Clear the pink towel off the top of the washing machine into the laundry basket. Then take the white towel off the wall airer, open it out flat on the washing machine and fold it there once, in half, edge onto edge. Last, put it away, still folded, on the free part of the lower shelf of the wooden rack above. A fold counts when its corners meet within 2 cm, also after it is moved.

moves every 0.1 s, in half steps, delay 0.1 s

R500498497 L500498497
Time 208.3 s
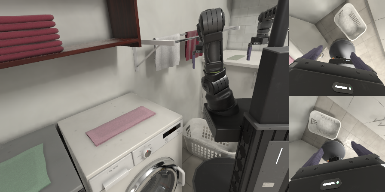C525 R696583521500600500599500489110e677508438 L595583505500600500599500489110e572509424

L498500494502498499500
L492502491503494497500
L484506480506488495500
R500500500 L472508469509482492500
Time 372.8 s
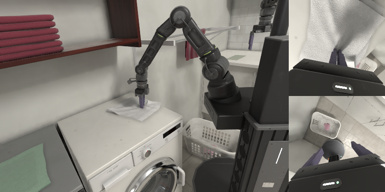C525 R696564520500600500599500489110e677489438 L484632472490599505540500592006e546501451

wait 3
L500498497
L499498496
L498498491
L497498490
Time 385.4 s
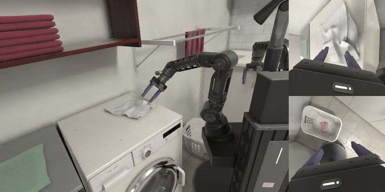C525 R696629521500600500599500489110e677554438 L492620477428566479562575523065e592554427

L500508497491498515500
L500510497495500507500
L500510497497500503500
L502508499
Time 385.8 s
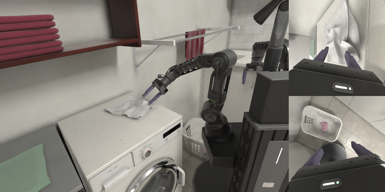C525 R696629521500600500599500489110e677554438 L492621477422556474553583518065e592553430

hold
hold
hold
L502500499
L502504499
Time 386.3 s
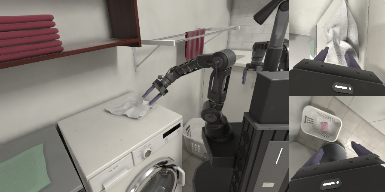C525 R696629521500600500599500489110e677554438 L492622476422556473553583518065e592553431

L499506498
L499508498
L502508499
L502508499500500500503
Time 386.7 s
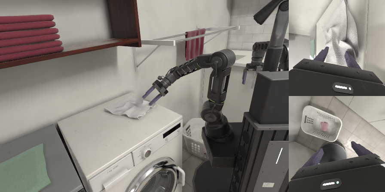C525 R696629521500600500599500489110e677554438 L492624477421556473553583518064e591553431

L499498498500500500503
hold
hold
L502502499
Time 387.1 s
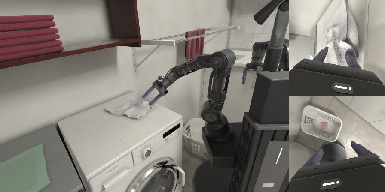C525 R696629521500600500599500489110e677554438 L492623476421556473553583518067e591553431

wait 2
L504504499
L508504501
L515504506
L524504511
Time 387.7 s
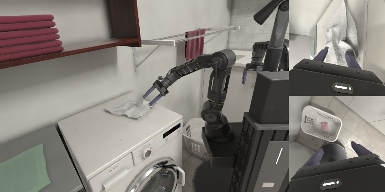C525 R696629521500600500599500489110e677554438 L493623477421555473553583518066e591553431

L531504513
L533504512
L529504510
L523502509
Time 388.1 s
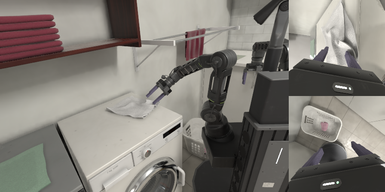C525 R696629521500600500599500489110e677554438 L500623480421555473552583517066e592553430

L516490507
L514480504
L530478509e519502492
L551482515e538504500
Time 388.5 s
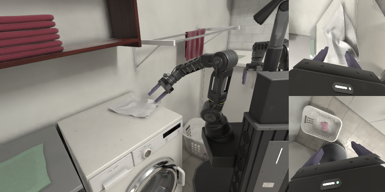C525 R696629521500600500599500489110e677554438 L503621481421556473553583518067e593553429

L562494519e550504511
L563506521e552506517
L548522515e541506518
L530532509e520502515
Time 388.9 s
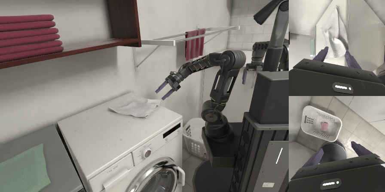C525 R696629521500600500599500489110e677554438 L518622486421555473552583517067e605555432

L515524503
hold
hold
hold
hold
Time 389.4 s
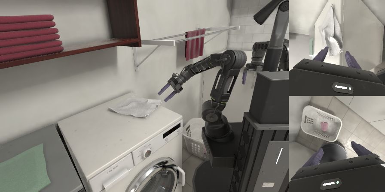C525 R696629521500600500599500489110e677554438 L520625487421556473553583518067e605555434

hold
hold
L500500500
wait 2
L499498498
hold
L499504498500500500497
